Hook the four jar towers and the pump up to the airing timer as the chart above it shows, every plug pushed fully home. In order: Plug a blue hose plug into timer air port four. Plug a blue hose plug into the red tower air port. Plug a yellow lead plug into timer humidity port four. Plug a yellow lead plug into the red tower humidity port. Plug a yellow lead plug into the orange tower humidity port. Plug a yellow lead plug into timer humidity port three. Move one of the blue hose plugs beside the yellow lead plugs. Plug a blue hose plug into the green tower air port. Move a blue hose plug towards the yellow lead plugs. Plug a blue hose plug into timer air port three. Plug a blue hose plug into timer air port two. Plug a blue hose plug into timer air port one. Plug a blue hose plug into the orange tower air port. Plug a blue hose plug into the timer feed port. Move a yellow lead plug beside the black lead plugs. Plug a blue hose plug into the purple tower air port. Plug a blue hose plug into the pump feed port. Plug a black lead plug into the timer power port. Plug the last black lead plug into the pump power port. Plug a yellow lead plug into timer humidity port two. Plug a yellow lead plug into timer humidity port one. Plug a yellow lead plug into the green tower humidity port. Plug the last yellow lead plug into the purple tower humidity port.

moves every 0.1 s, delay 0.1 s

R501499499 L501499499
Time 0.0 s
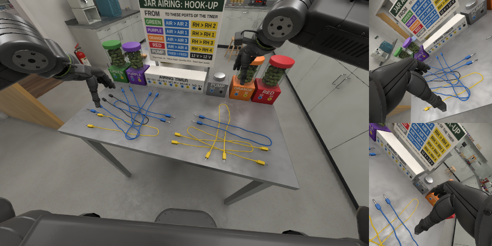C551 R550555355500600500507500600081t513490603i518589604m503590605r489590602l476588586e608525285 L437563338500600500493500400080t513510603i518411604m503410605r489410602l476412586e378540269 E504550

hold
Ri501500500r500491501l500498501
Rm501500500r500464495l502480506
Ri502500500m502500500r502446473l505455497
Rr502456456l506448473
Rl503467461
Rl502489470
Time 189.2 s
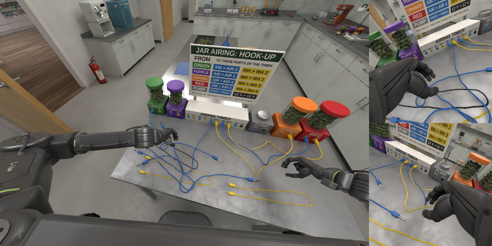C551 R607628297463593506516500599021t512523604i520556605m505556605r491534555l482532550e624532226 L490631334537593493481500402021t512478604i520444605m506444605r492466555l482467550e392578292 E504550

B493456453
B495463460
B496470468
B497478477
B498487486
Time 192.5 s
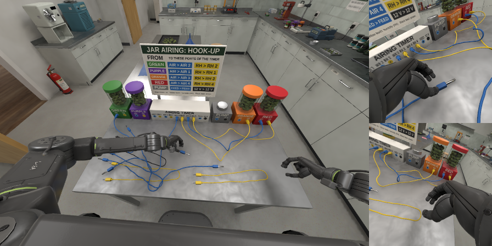C551 R607628297463593506516500599021t512523604i520556605m505556605r491534555l482532550e628532223 L496653336535593486463500407021t512478604i520444605m506444605r492466555l482467550e405586296 E504550

L506517496t500496500i500505500m500505500
L503509498m500505500
Lt500496500i500505500m500506500
Lt500497500i500505500m500505500
L499502498t500501500i500505500m500503500
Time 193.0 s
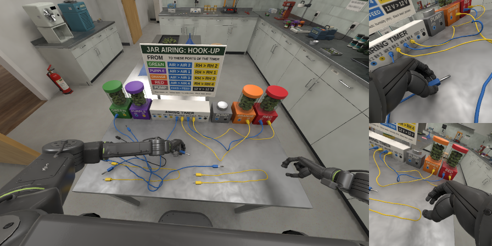C551 R607627297463593506516500599021t512523604i520556605m505556605r491534555l482532550e628532223 L499659335534593486463500407012t512474604i520449605m506449605r492466555l482467550e409591296 E504550

Lt501494499i499503499m499502499
Lt502482494i498507497m499506497r500500498l500500498
Lt503472488i497511494m499511494l501500498
Lt504472487i497513494m499512494r500500497
Lt504472487i497514494m499513494l501499498
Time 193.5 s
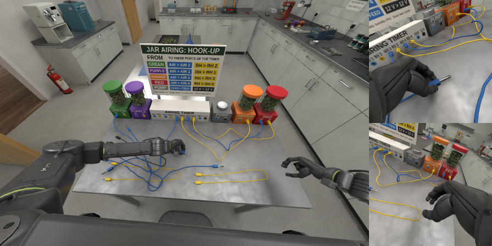C551 R607627297463593506516500599021t512523604i520556605m505556605r491534555l482532550e628532223 L499659335534593487463500407008t512473604i520451605m506451604r492466554l482467548e409591296 E504550

Lr500500498
Lr500500498l500500498
Lr500500498l500500498
L499499499
L498488499499499500500r500500498l500500498
L497474502498497500500
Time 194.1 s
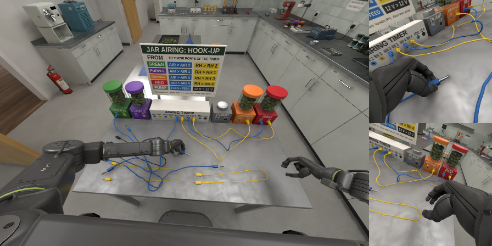C551 R607627298463593506516500599021t512523604i520556605m505556605r491534555l482532550e628532223 L499659335534593486463500407008t512472604i518451605m506451604r492467550l482466545e409591296 E504550

L491460511494487501500t503477490i499513495m498512495r500499498l500499498
L485453520488476503500t502481493i500511496m498510496e495475512
L479452529482466503500t502480492e499474515
L476454534479460502500t502477490i499512495m499512494r500499499e502474516
L474459536477457500500t503474488i498513494m499513493l500499500
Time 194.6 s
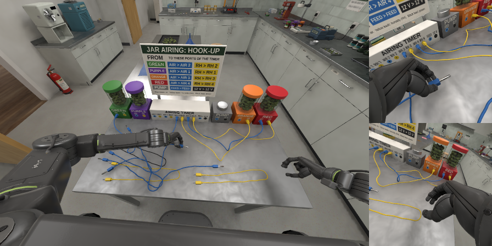C551 R607627297463593506516500599021t512523604i520556605m505556605r491534555l482532550e628532223 L496646340536592484483490402008t512472604i520451605m505451605r492466548l482465543e407584298 E504550

L472464535478456497500t503473487i497514494m499514492
L471473532479456495500r499499499
L471483529481455493500i497513495m500514493
L471495526483454492500
L471504523486453490500e500503499
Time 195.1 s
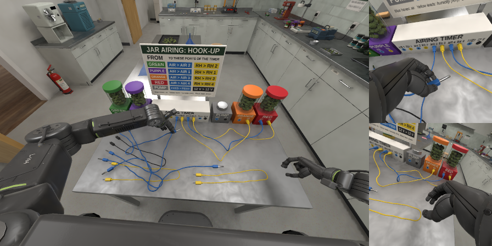C551 R607628297463593506516500599021t512523604i520556605m505556605r491534555l482532550e628532222 L486633354550585483537461416008t512472604i520451605m503451605r491464547l482464543e408578302 E504550

L471510521488453489500
L470513520490453488500
L470515519491454487500
L471518519493455486500
L475530522495459487500
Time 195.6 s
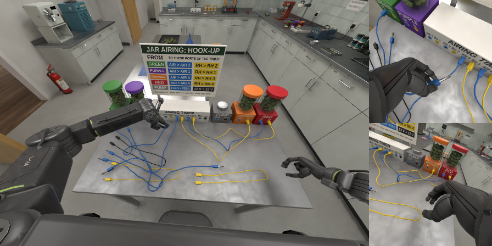C551 R607627297463593506516500599021t512523604i520556605m505556605r491534555l482532550e628532222 L476636363567574506570440461008t512472604i521451605m503451605r491464547l482464543e407581300 E504550

L481542525498466489500
L488543529499477493500t504474488i496514494
L495535530e527512510
L498521523
hold
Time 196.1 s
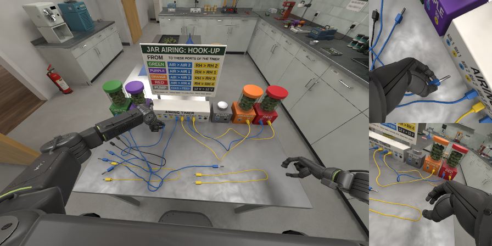C551 R607627297463593506516500599021t512523604i520556605m505556605r491534555l482532550e628532222 L469649375568566532570429495008t512472604i520451605m503451605r491464547l482464543e412588300 E504550

hold
Lt502477490i498513495m501512494
Lt502482493i499511496m501510495
hold
hold
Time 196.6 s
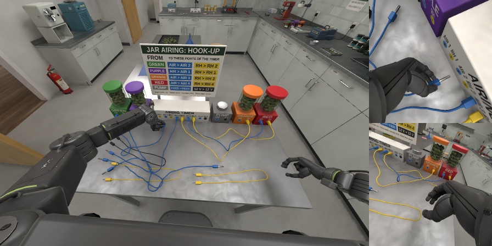C551 R607628297463593506516500599021t512523604i520556605m505556605r491534555l482532550e628532222 L469652378568566533570429495008t512472604i519451605m505451605r491464547l482464543e415589301 E504550

Li498510496
hold
hold
L499499503498499500500
L499499508496499500500
L500499512
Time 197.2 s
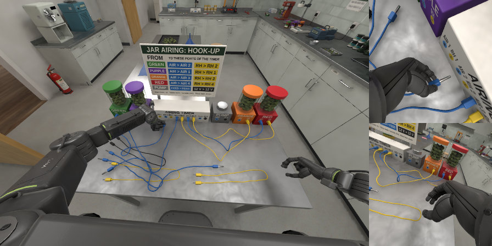C551 R607628297463593506516500599021t512523604i520556605m505556605r491534555l482532550e628532222 L469652378568566533571429496008t512473604i520452605m505451605r491464547l482464543e416589301 E504550

L500499512
L500499509
hold
hold
L499499500
